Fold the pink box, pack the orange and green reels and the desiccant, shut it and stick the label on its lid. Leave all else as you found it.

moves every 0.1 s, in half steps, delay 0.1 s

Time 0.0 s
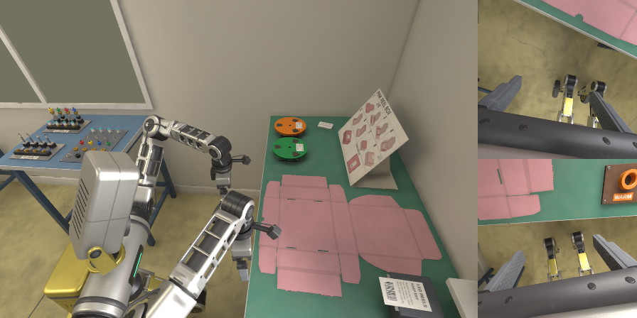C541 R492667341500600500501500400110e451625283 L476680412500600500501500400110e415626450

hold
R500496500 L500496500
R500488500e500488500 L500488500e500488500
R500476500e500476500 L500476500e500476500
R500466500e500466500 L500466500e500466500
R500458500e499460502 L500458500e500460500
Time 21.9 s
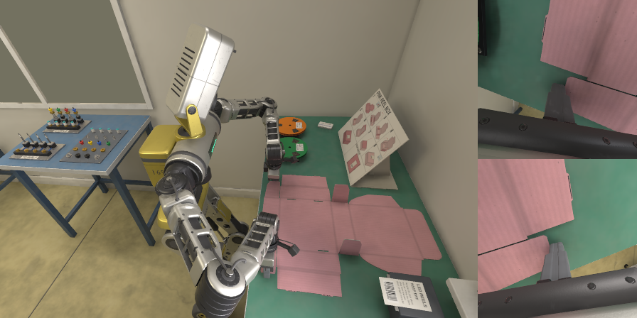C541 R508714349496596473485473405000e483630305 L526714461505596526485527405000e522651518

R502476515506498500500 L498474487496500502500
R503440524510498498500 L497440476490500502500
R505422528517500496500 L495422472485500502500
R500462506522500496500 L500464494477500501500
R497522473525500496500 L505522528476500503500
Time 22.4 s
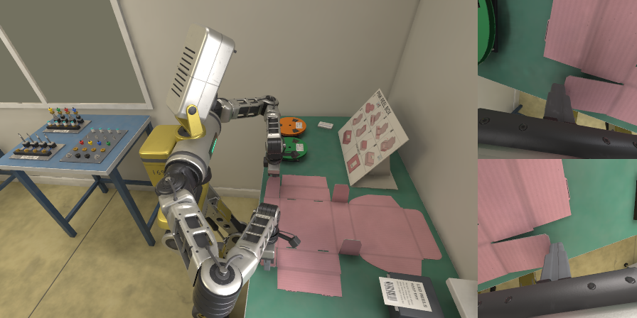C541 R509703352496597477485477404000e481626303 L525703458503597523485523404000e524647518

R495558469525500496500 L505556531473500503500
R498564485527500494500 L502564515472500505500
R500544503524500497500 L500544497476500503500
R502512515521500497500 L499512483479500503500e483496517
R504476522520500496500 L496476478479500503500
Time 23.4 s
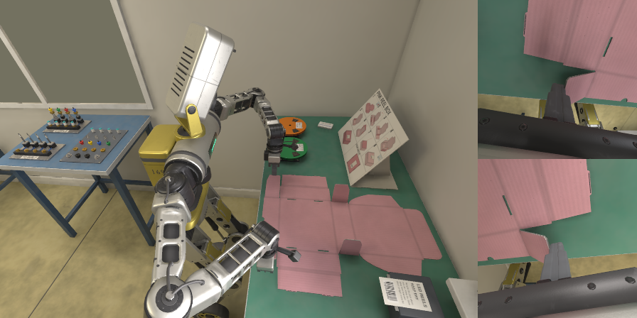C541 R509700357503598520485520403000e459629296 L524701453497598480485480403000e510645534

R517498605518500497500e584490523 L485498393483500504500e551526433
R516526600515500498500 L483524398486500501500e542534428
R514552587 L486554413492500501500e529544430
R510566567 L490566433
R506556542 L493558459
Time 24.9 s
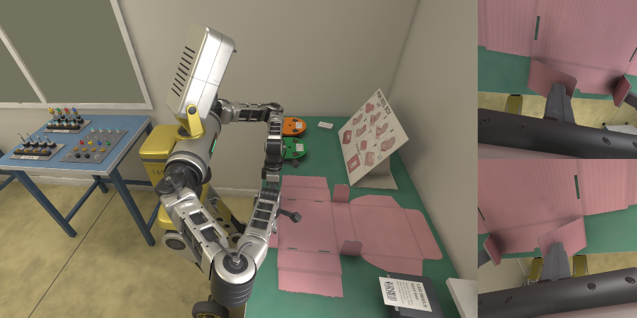C541 R515696385503598519485520403000e489624308 L520696423497598480485480403000e529650506

R528460477480516504500 L476458540525500496500
R560486502492530503500 L450482533518500497500
R573504511497534503500 L447504528
R573514511499534502500 L459522523
R569524510497536500500 L478540516
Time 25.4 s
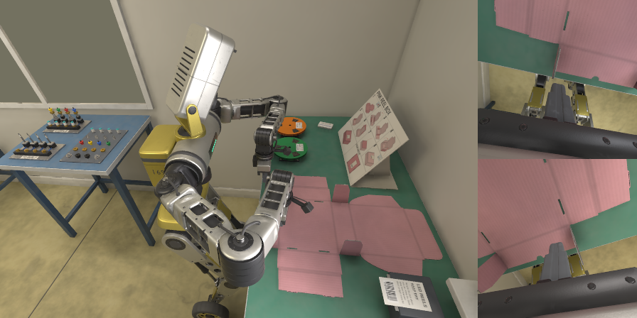C541 R525687381501600504467504406000e495617314 L513687433501600500485500401000e532641502

R566532510497536500500e536506534 L495548509
R564538509497536500500 L502534504
R564540509497536500500
R556548506500534500500
R547556504500534500500
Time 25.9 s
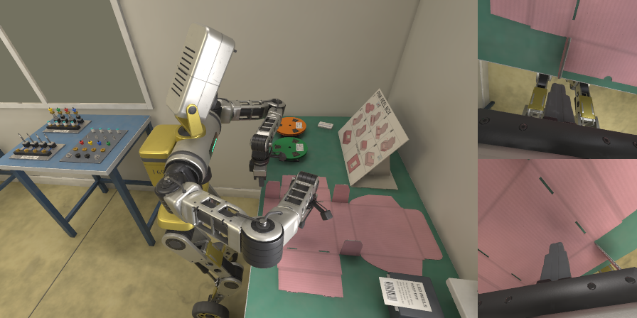C541 R543696383500600501437501422000e506620325 L510695436500600500485500401000e530646505

R534564501497536500500
R521568500497536500500
R510560498498536499500
R503544500501536498500
R500526500501536498500 L508504499499500502500
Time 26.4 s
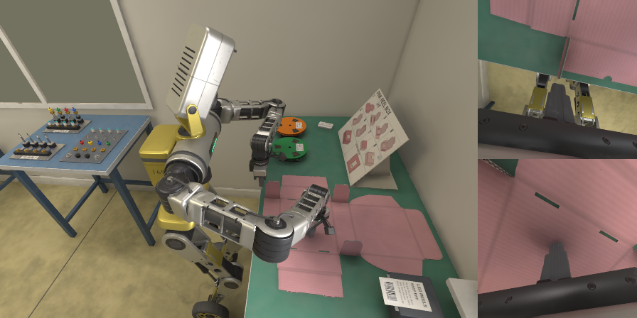C541 R551713384500600500415499448000e511630331 L510695436500600500485500401000e530646505

R500522500500536500500 L521508500496500502500
R497522500499536502500 L530498499
R499522502500536500500 L534486498496500502500
R499522502502536501500 L541480493494500500500
R500522500502538501500e503504505 L550480491
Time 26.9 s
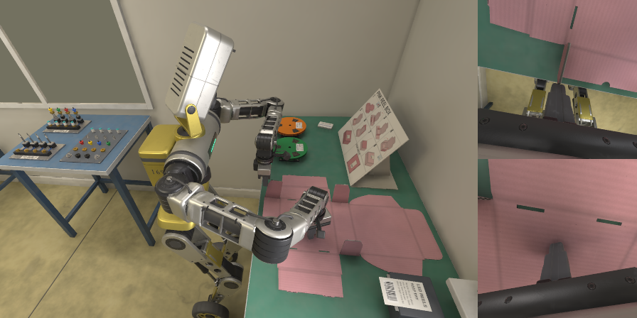C541 R551714384500600500402500479000e511631331 L515694435499600497485497401000e529646508

R502522501500538500500e503506505 L559486491496500499500
R499522502500536500500e503508505 L566494489494500500500
R500522500500528500500 L569502488496498502500
R502522501500518500500 L569510488496498499500
L562520488496500499500
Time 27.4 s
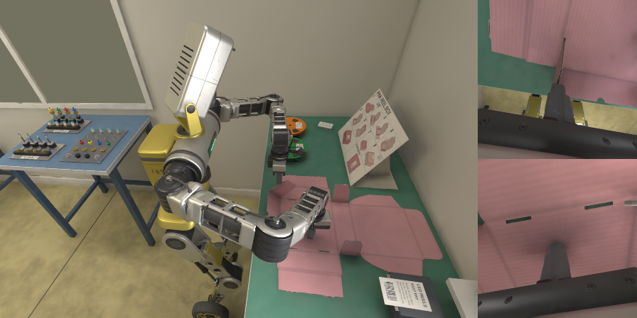C541 R551714384500600500401500511000e511630331 L529691433498600493485493401000e529643509

L557528489494500500500
L549532490
L539530492500500500500
L527512494
L523488499
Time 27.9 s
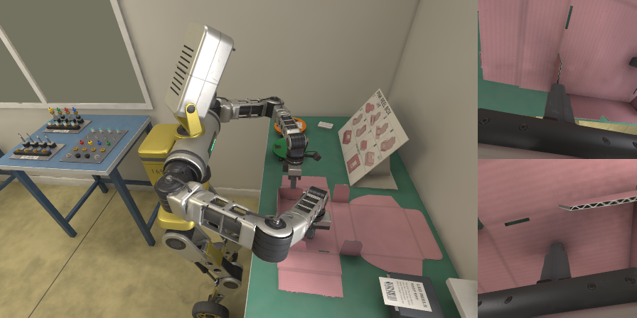C541 R551714384500600500401500515000e511630331 L542696430498599490485489402000e529645507

L541456502500500494500
L565438499498498490500
L586450496498498487500
L601474491498500487500
L610488487498500487500e515480465
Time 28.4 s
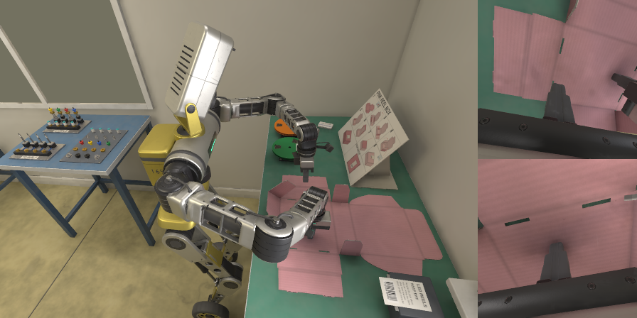C541 R551714384500600500401500515000e511630331 L556686430505599489485490402000e531640504

L610494487498498487500
L610496487499498489500
L610496487499498492500
L603502486
L597508487500500497500
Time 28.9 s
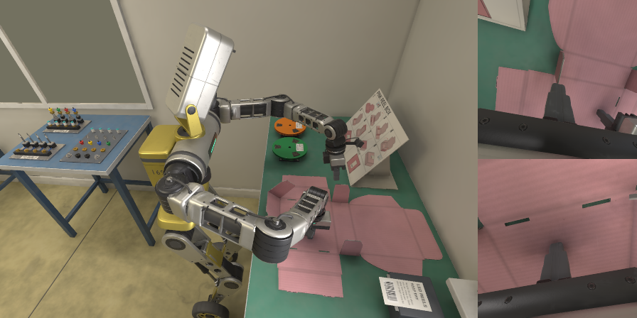C541 R551714384500600499401500515000e511631331 L585683427515598487485490402000e535636491

L574534485
L541572483
L518572486
L508538491
hold
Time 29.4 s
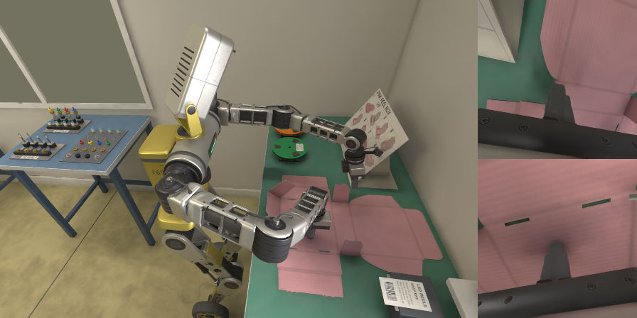C541 R551714384500600500401500515000e511631331 L601694423515598487485490402000e535639474

hold
hold
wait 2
L504508501
hold
L506506500
